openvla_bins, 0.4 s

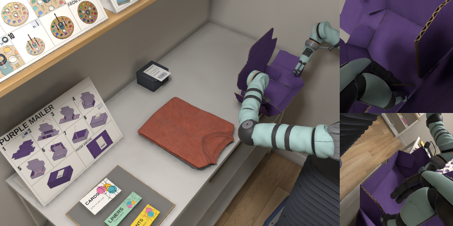R 610 -200 1624, -14 65 75, -63 53 -57, 29, tips 13 19 104, 17 60 105, 3 61 105. L 375 -52 1587, -28 66 69, -58 46 -67, 0, tips 13 -33 104, 17 -43 105, 5 -43 104. Base. Camera 1140, 0 -69 -72

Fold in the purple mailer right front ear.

127 143 149 128 128 128 65 128 131 128 128 125 128 128 125 128 128 128 128 128 128 128 1 128 128 128 128 128 128 128 128 128 128 128 128
